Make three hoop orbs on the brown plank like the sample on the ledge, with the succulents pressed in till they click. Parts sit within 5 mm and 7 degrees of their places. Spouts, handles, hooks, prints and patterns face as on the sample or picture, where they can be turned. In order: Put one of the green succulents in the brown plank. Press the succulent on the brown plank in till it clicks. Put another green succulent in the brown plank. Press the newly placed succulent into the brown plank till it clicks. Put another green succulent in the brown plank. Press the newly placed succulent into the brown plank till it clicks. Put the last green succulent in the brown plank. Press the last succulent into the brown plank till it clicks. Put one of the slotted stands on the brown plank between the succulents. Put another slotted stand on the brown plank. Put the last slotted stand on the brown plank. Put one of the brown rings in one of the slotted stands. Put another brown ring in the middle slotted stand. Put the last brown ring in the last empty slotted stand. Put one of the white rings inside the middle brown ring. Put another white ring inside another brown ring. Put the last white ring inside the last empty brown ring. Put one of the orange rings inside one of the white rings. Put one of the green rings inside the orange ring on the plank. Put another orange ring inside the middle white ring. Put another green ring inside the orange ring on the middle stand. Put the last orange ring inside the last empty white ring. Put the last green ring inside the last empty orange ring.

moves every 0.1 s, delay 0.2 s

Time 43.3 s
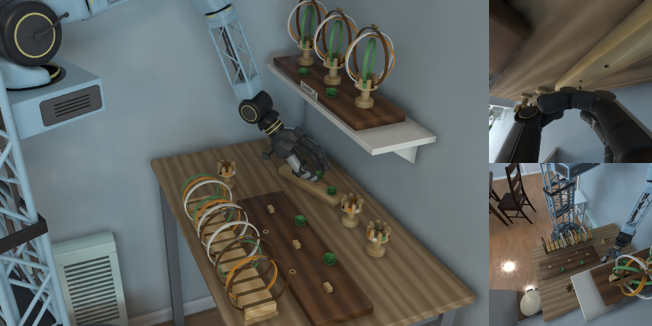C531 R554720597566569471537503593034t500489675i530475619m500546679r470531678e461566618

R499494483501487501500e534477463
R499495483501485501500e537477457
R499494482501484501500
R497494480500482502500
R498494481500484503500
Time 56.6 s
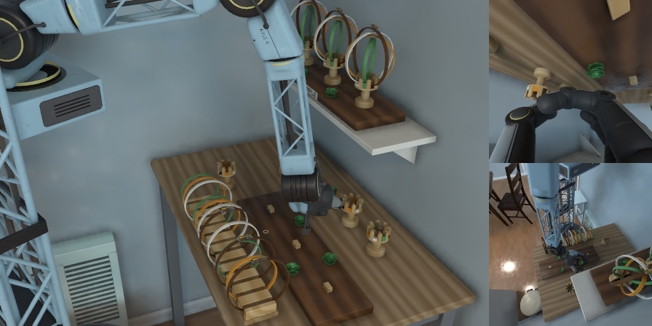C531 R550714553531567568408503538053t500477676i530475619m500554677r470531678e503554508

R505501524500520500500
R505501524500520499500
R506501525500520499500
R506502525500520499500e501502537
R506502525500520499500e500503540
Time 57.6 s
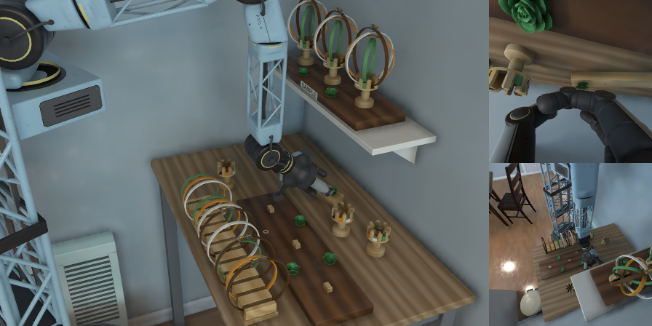C531 R557716575566566536450502587053t500477676i530475619m500554677r470531678e503555536

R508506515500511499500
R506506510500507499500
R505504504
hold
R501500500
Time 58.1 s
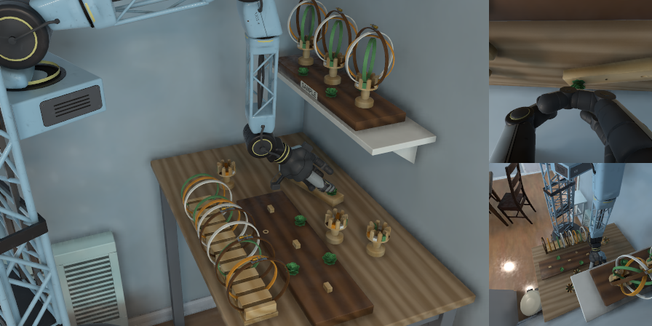C531 R560718583573565520472502596053t500477676i530475619m500554677r470531678e501559553

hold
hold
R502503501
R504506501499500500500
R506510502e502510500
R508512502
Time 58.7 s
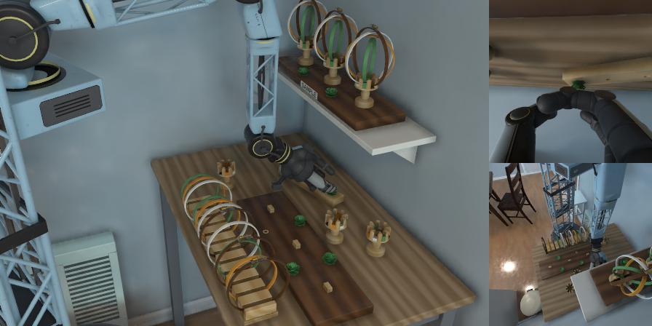C531 R561719583574565519473503596053t500477676i530475619m500554677r470531678e500560554

R508513501
R508512502500499500500
R505510502
R505506502
R503503501
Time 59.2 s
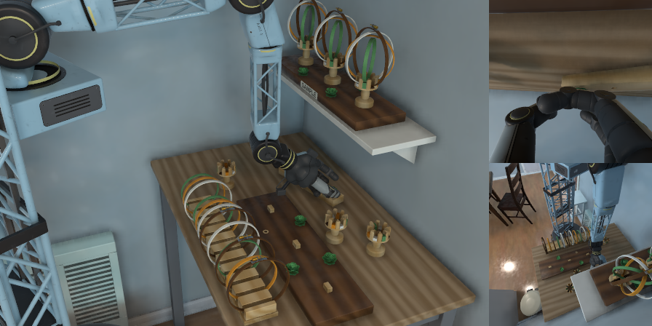C531 R565725584573565519472503596053t500477676i530475619m500554677r470531678e501566554

hold
hold
hold
Rt500506501m500492500
hold
Rt500507500
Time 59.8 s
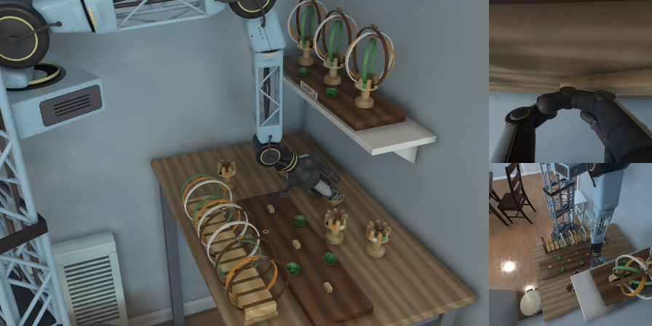C531 R566727585573565519472503596053t500477676i530475619m500554677r470531678e502568554

Rt500507499m500494500
Rm500494500
Rm500494501
Rt500503500m500495501
Rt500505500
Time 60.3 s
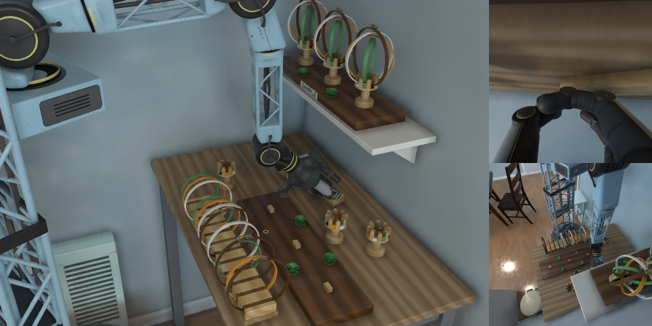C531 R566727585573565519472503596036t500485676i530475619m500545678r470531678e502568554

Rt500506500m500495500
Rt500507499
Rt500507498
Rt500507496
hold
R500499500
R500496500
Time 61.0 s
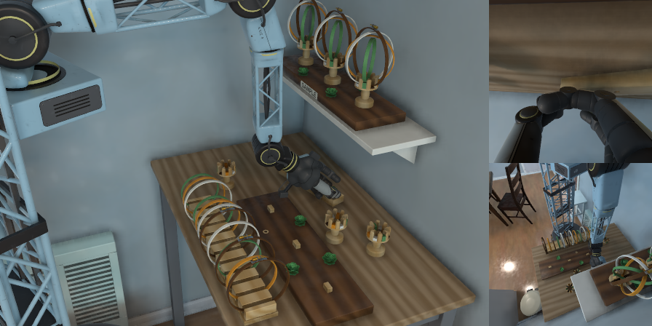C531 R566727585573565519472503596034t500488677i530475619m500546679r470531678e502568554

R500492500
R500486500
R500485500
R500488500
R499494500e499493498
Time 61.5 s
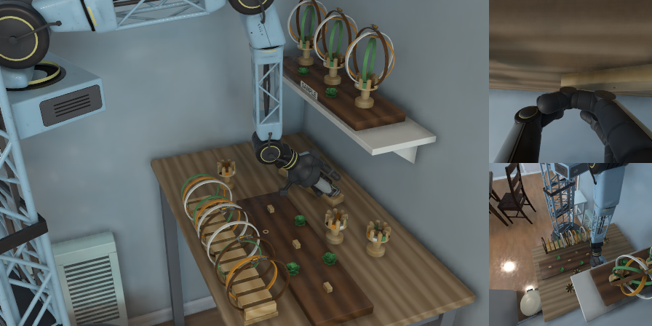C531 R566724585573565519472503596034t500489675i530475619m500547679r470531678e501565555

Re500497497
hold
R500499500
hold
hold
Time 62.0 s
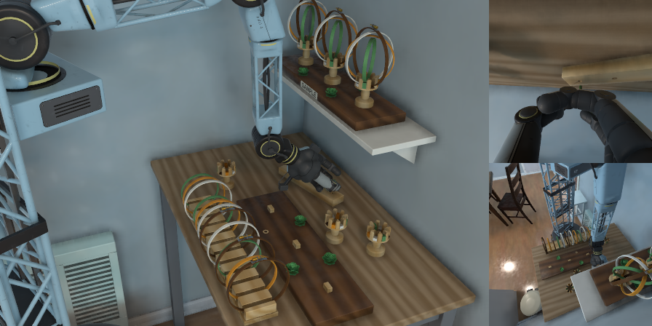C531 R566721585573565519472503596034t500489675i530475619m500547679r470531678e501561554

R499499498500498500500
R497498497500496500500
R494497493500492500500
R491495490500488500500
R489494487500484500500e506493462
R488493486500481500500e506494456
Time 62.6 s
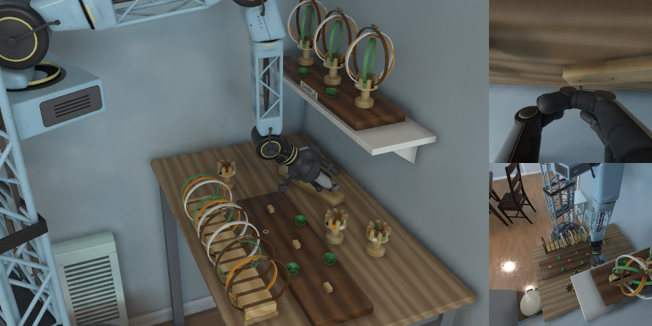C531 R565720584572565523467504594034t500489675i530475619m500547679r470531678e501560551

R487494484500479500500e505495454
R487494485501479500500
R486496485501479500500
R486496485500479500500
R486497484500479500500
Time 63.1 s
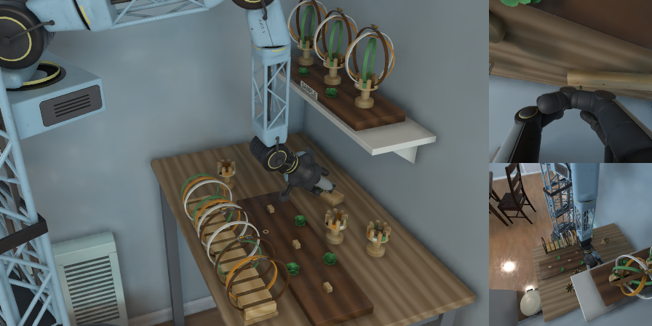C531 R559717578562565544439504579034t500489675i530475619m500547679r470531678e504557532

R486497485500479501500
R486499485501479501500
R486499485501479500500
R485500484500479500500
R485499485500479501500e499502486
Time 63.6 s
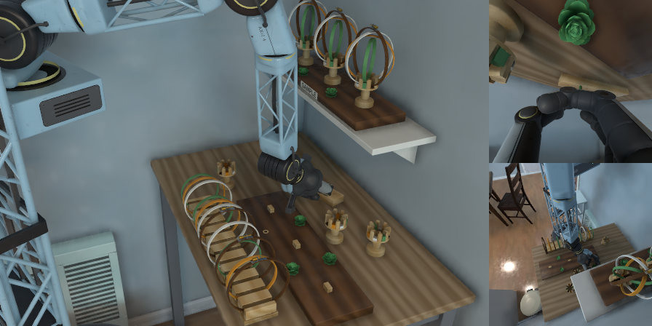C531 R551715571543565563416504554034t500489675i530475619m500547679r470531678e504556515

R486499486500479501500e499501491
R486500485500480501500e500503497
R485500484500480500500e501503505
R484499486500479500500e502505509
R485500486500479500500
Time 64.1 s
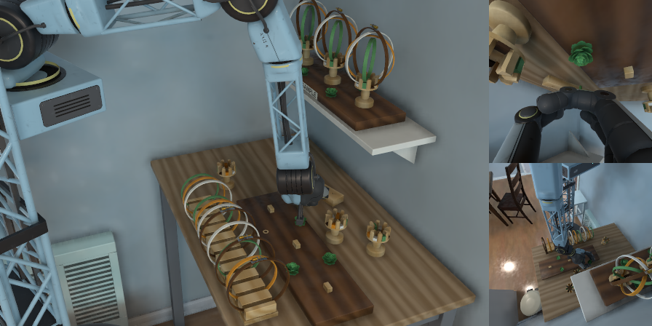C531 R543715563518565573402503521034t500489675i530475619m500547679r470531678e503557509

R486500486500479501500
R485500487500479501500
R485499487500480500500
R485500487500480500500
R485501487500480500500
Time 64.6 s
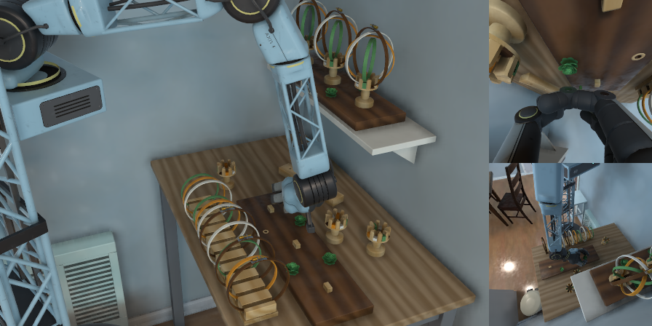C531 R535715556491565575401503486034t500489675i530475619m500547679r470531678e504559513

R484501487500479500500
R483501487500480500500
R483501487500480500500
R483503487500480500500
R484504489500482500500
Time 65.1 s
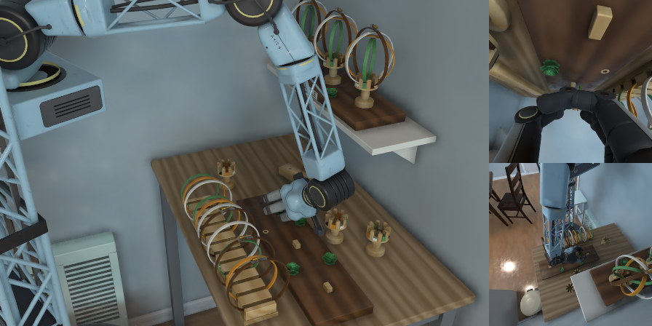C531 R526715549466565568412504453034t500489675i530475619m500547679r470531678e505563519

R486506491500485501500
R490508494500489501500
R494509497500493500500
R497507499
hold
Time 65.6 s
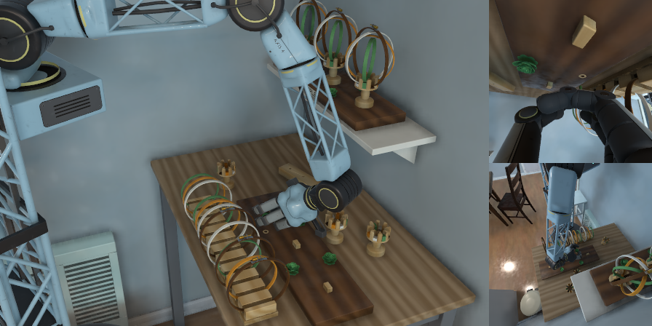C531 R519717543448565556429503430034t500489675i530475619m500547679r470531678e506568524

hold
hold
R501502501
R501505501e501506497
R501507501e501507496
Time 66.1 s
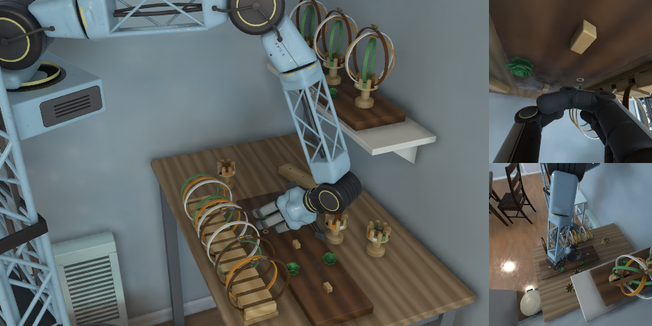C531 R518719543447565555430504428034t500489675i530475619m500547679r470531678e506570525

R501506500
R500504501
R499503501
R500503501
R500503500
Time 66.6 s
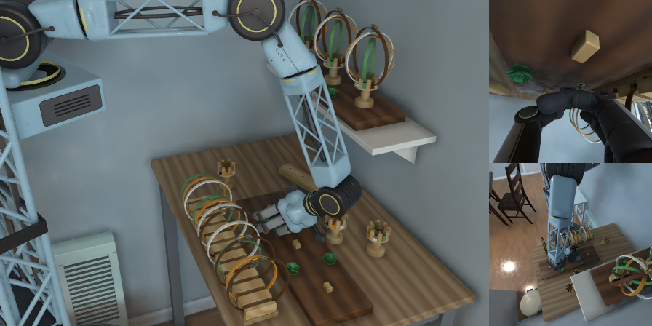C531 R518722543447565555430504428034t500489675i530475619m500547679r470531678e506572524

R500504500
R500506500
R500508500
R500507500
R500504500
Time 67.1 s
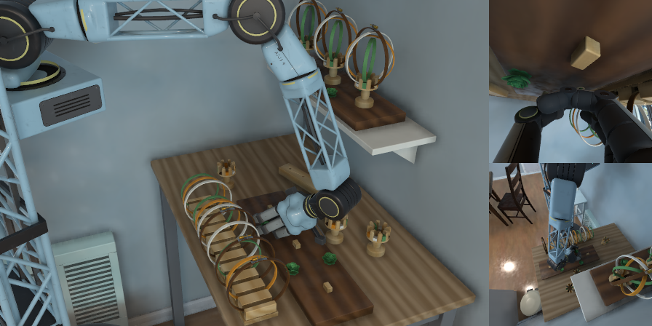C531 R518724543447565555430503428034t500490675i530475619m500547679r470531678e506574524

hold
hold
Rt500493500m500508500
Rt500495498m500509500
Rt500495498m500509500
R500500500t500492500
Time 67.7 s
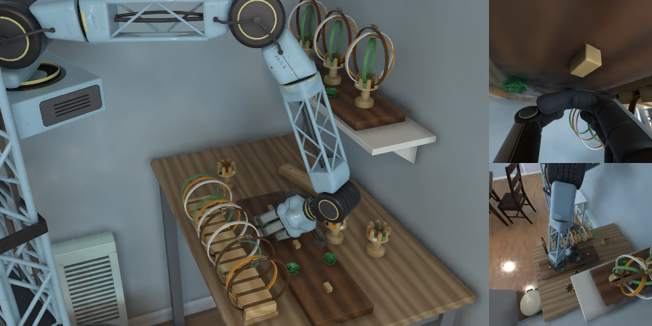C531 R518725543447565555430503428036t500489675i530475619m500548679r470531678e506576524

Rt500491502m500501499
Rt500493502m500499499
hold
hold
hold
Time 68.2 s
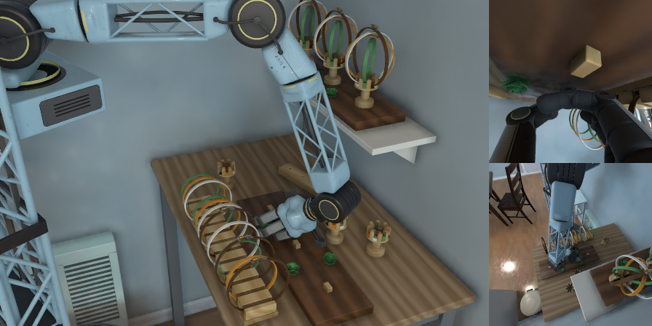C531 R518725543447565555430504428053t500479675i530475619m500556678r470531678e506576524

R500495500
R500490500
R503485503
R506485507
R512489512
R515495515
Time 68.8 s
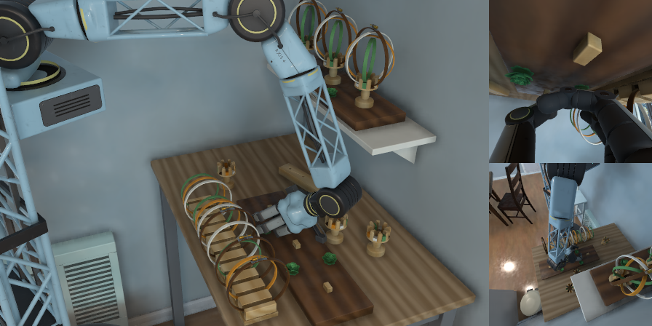C531 R520720544447565555430504429054t500477675i530475619m500555678r470531678e506572525

R512502512
R508505508
R503508503
R502507502
R500508500
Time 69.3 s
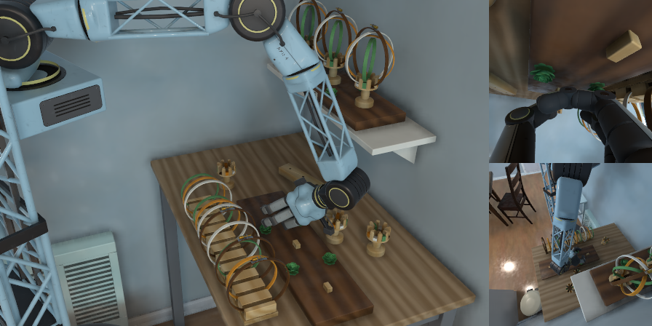C531 R525721549447565555430504428054t500477675i530475619m500555678r470531678e506575528

R500510500
R499513500500500499500
R500515500
R500516500
R499517500
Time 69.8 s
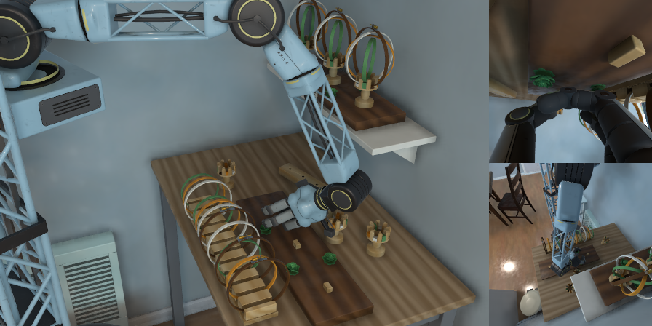C531 R525722550445564553430499429054t500477675i530475619m500555676r470531678e506578529

R499517499
Rm500499501
hold
Rm500499502
hold
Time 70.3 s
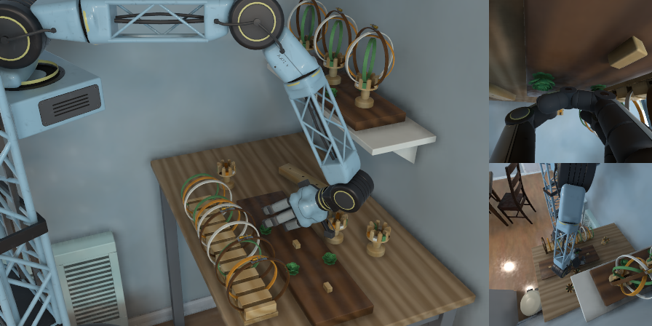C531 R525723550443564552430496429055t500477675i530475619m500556675r470531678e506580530

R499512498
R499508498
R499501498
R499492499e500482487
R499483499
R500475499
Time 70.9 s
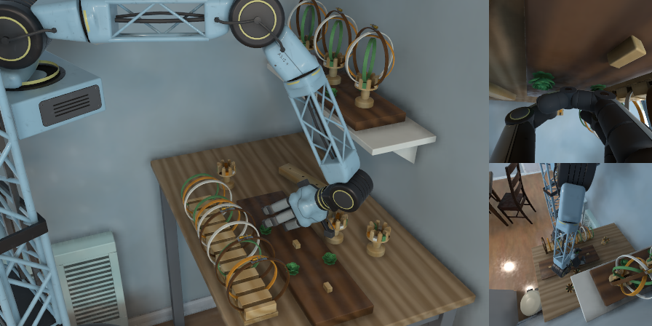C531 R525722550444564552430497429054t500477675i530475619m500555676r470531678e506578530

R500470500
R500466501
R500464500
R500465500
R500471500
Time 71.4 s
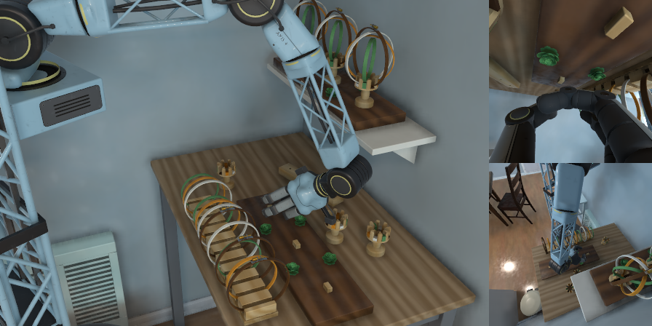C531 R525710550447565554430503429054t500477675i530475619m500555677r470531678e505564528

R500480500
R500489500
R500496500
hold
hold
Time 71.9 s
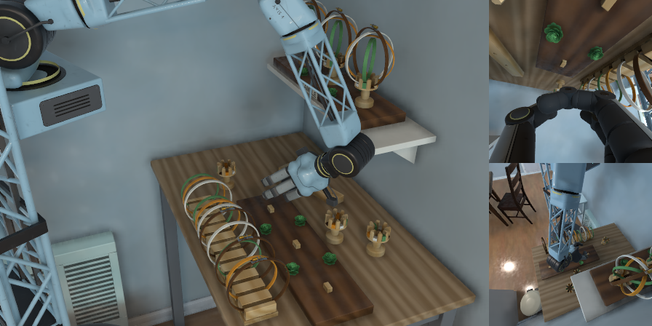C531 R525698549447565554430503429054t500477675i530475619m500555677r470531678e503553529

hold
Rt500488500i500502508m500491501r500490500
Rt500477501i500506512r500482494
Rt500477501i500507513r500482495
Rt500478500i500508512m500497500r500483493
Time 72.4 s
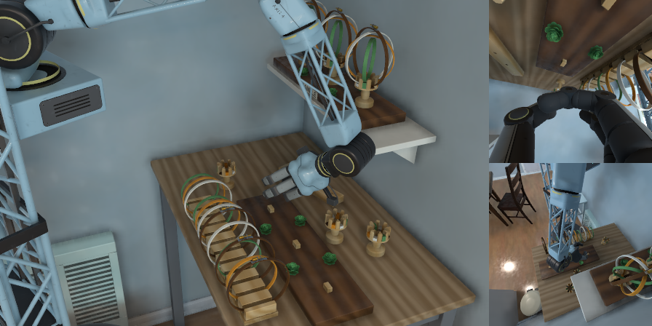C531 R525697549447565554430503428055t500473676i530475623m500551678r470527678e503553529

Ri500509512r500484492
Ri500509512r500484492
Ri500510511r500485491
Ri500511511r500485490
Ri500512511r500486490
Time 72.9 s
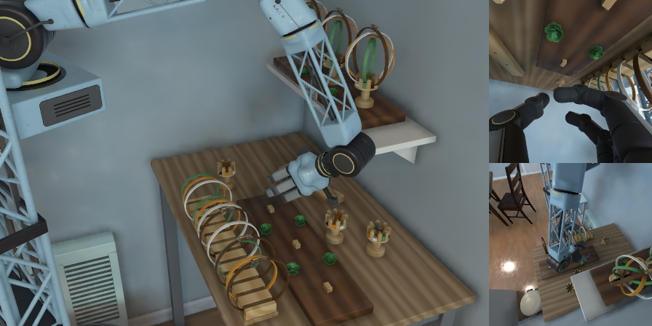C531 R525697549447565554430503428075t500448676i530488642m500547678r470500667e503553529

Ri500512510r500487489
Ri500513509r500487488
Ri500514509r500490489
Ri500514508r500493491
R502500499500501500500i500515507r500496492
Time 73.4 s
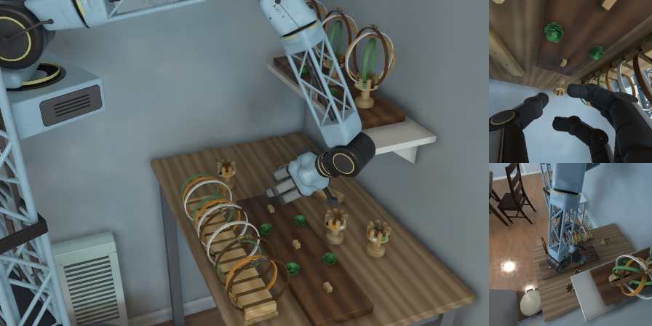C531 R525697549447565554430503428076t500447676i530505657m500547678r470480651e503553529

R506500496499502499500i500516507r500498494
R513501491498503498500i500516506r500499494
R522502486497505498500i500516505r500499494
R532503481496508497500i500517504r500499494
R540504477495510496500i500517503r500499494e502508485
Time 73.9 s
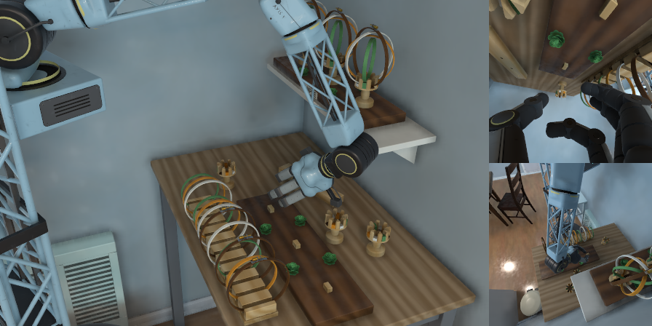C531 R530698546451567555427503431076t500447676i530530669m500546678r470474638e503554528

R544504475494511495500i500515503r500500494e502509486
R545505474494511495500i500511502r500500494e502511487
R547505475493511496500i500508502r500500494e502513490
R547505476492511496500i500507502r500500494e503515491
R548505477492511496500i500506502r500501494
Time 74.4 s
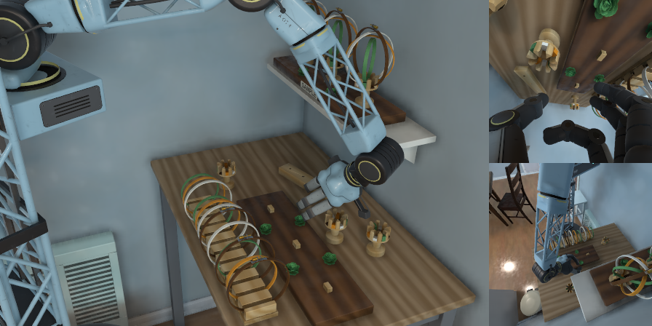C531 R550700535464575556418502443076t500447676i530550673m500546678r470473630e504558523

R549504479491511495500i500506502r500501494
R549504483489512495500i500506502r500501495
R549504488487512495500i500506502r500501496
R546505493487511495500i500506502
R539507497488509495500i500506501
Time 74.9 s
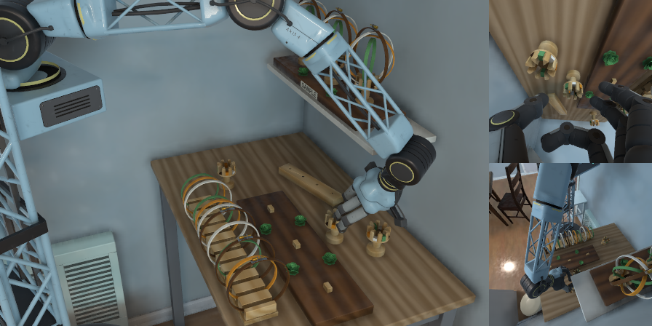C531 R574703525479585548408500460076t500447676i530559676m500546678r470474621e506567520

R527509501491506496500
R514510503494504497500
R506509503
hold
hold
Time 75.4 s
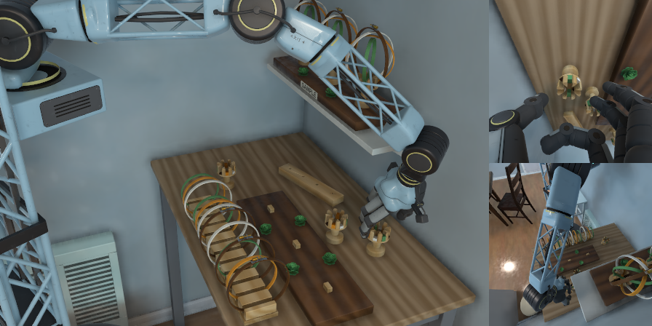C531 R589707524488593536404499471076t500447676i530566678m500546678r470475619e506576526

hold
hold
R499504501
R499509502
R498515504
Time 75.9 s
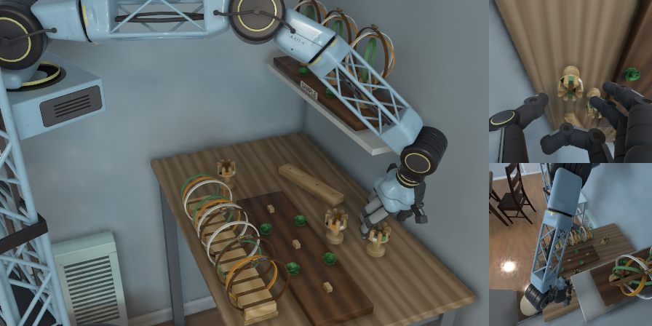C531 R590708524489593536404500471076t500447676i530566678m500546678r470475619e506576527

R498518505
R497519505
R497516505
R499514504
R499514504e500511498
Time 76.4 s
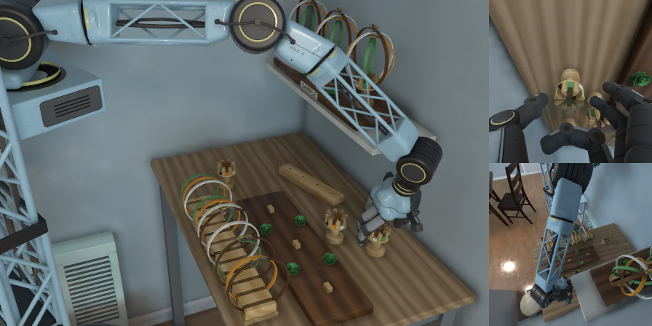C531 R588716526489593536404500471076t500447676i530566678m500546678r470475619e507582527

R499513503e500510498
R499509503500500500500e500507499
Re500504500
hold
R500500500
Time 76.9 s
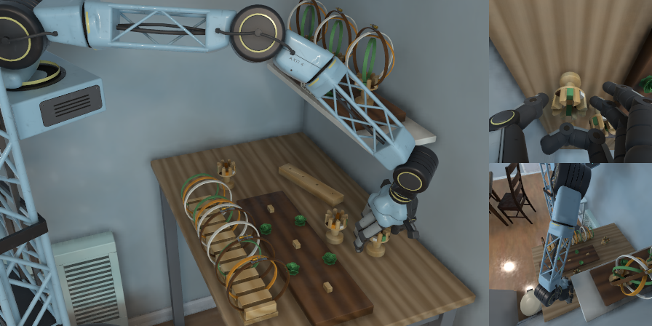C531 R588722528489593536404499471076t500447676i530566678m500546678r470475619e507587527

hold
hold
Rt500510500m500493500
hold
Rm500493500
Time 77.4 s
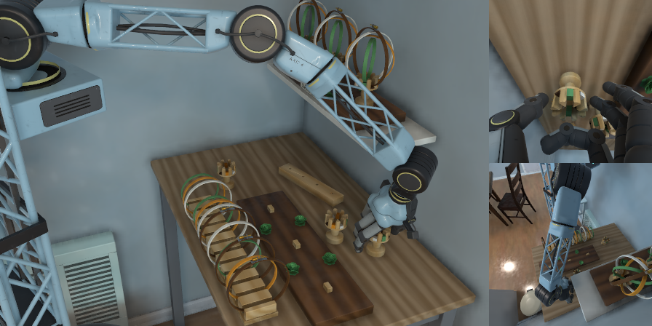C531 R588722528489593536404500471076t500447676i530566678m500546678r470475619e507587527

Rm500493500
Rm500493500
Rm500493500
Rt500502500m500493500
Rt500503499m500493500
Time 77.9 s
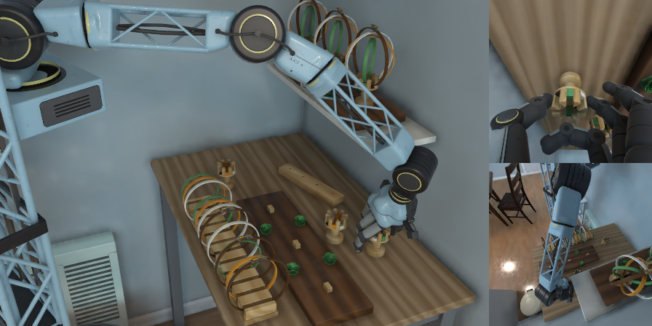C531 R588722528489593536404500471057t500456676i530566678m500537679r470475619e506587527

Rt500505499
Rt500506499
Rt500508499
R500500500t500509499
hold
R500499500
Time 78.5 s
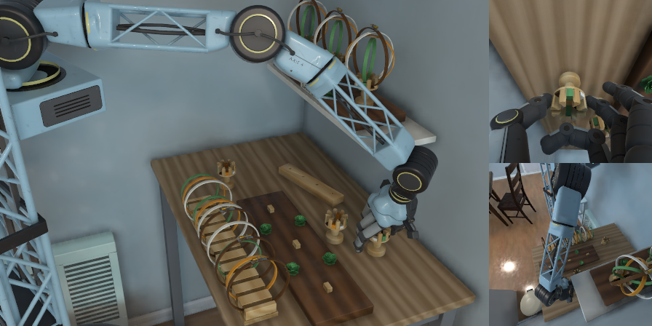C531 R588722528489593536404500471056t500457676i530566678m500536679r470475619e506587527

R500496500
R500492500
R500487500
R499486500
R500488500
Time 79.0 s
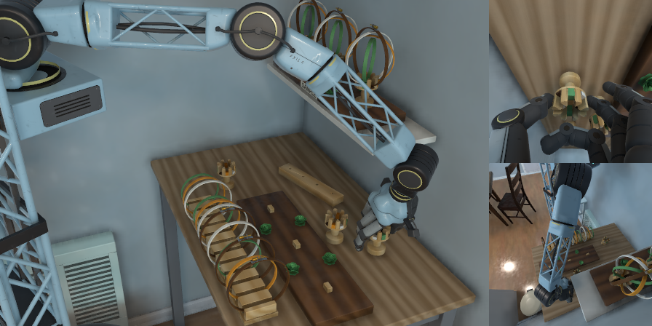C531 R588720528489593536404500471056t500458676i530566678m500538680r470475619e507586527

R500493500
hold
hold
hold
R496498499500502500500
R491496497499504500500
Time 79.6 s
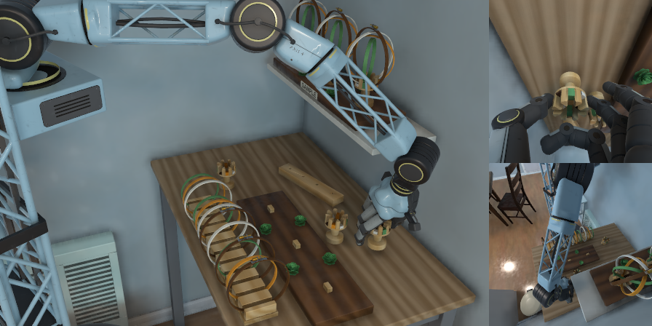C531 R588716528489593536404500471056t500458676i530566678m500538680r470475619e507582528

R482492494499507500500
R474489492499510500500
R466485491498514500500
R460482490498516501500e491445505
R455482492498517501500e489445502
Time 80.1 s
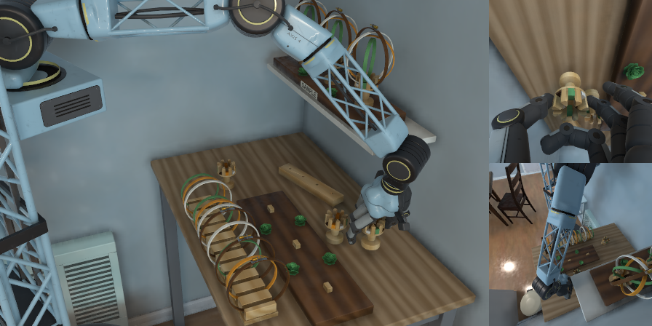C531 R582713526492593536402500480056t500458676i530566678m500538680r470475619e506571530

R452483493499518502500
R450486498500518502500
R449489502501518502500
R448494505501517502500
R449498506502516502500
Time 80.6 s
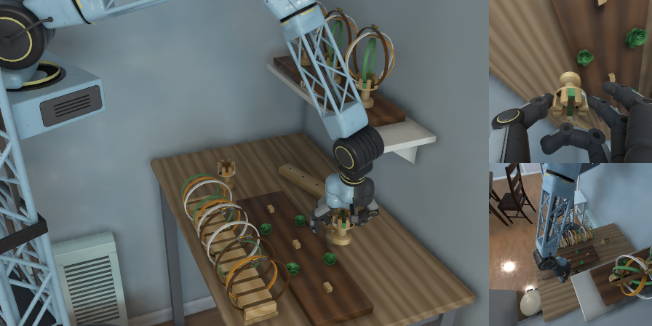C531 R560705522503594534401499511056t500458676i530566678m500538680r470475619e500544530

R456503507502514501500
R464506505501511501500
R478509503501506501500
R489509502501503501500e502504490
R497506501
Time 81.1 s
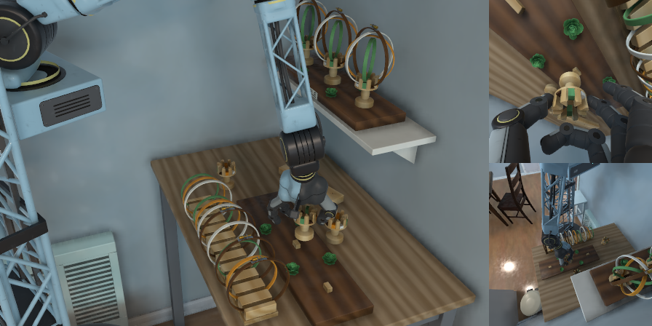C531 R536705525511593535407497537056t500458676i530566678m500538680r470475619e496532524

hold
R500500500
hold
hold
R500503500
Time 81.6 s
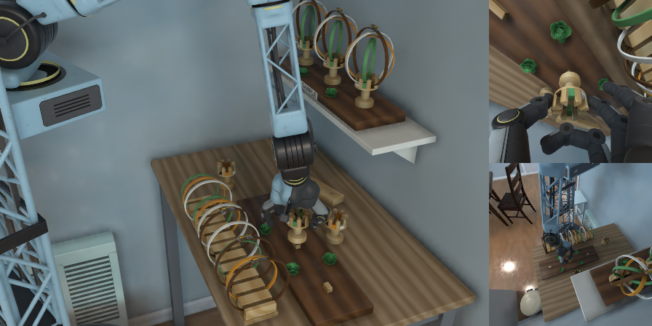C531 R534707525511593535408496539056t500459676i530566678m500538680r470475619e496533522

R500506500500499500500
R500508500
R500508500
R500507500500500499500
R500506500
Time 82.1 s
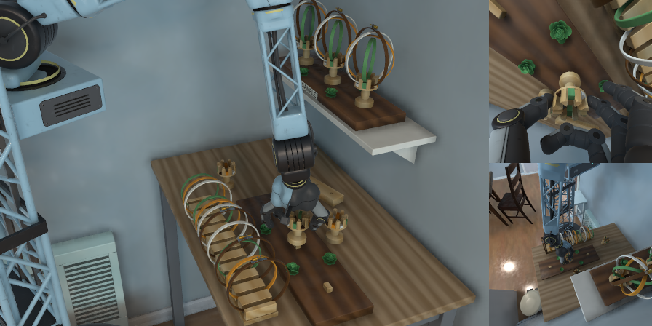C531 R534710525511593535408496538056t500459676i530566678m500538680r470475619e497535522

R500506500
R500506501
R499506501
R500505500
hold
